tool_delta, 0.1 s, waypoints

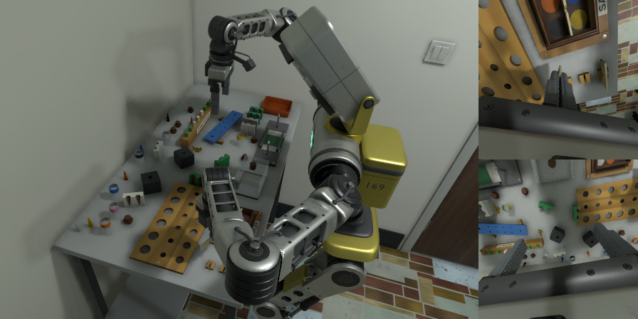R -23 520 897, 0 100 0, -22 0 -98, 110. L -18 761 584, 0 100 0, 68 0 -73, 2. Base. Camera 833, 4 64 77, 100 -6 0

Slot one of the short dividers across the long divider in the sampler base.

R500500500 L564493478500500559498 B500500500
